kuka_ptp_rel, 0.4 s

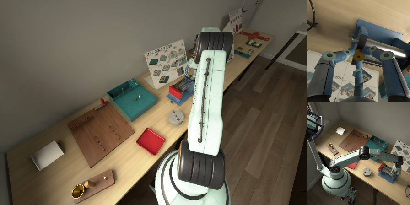R joints 57 47 65 4 65 -136, 344 -535 148, -1 -1 -100, 22 98 -1, 21, tips 0 -18 146, 17 8 145, -15 10 145. Torso joints 313. Base. Camera 24 157 700, 46 -43 -78, -69 -73 0

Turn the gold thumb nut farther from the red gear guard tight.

PTP_REL {A1 0.03, A2 0.22, A3 -0.41, A4 -0.07, A5 0.41, A6 47.21}
GRIP(5.7)
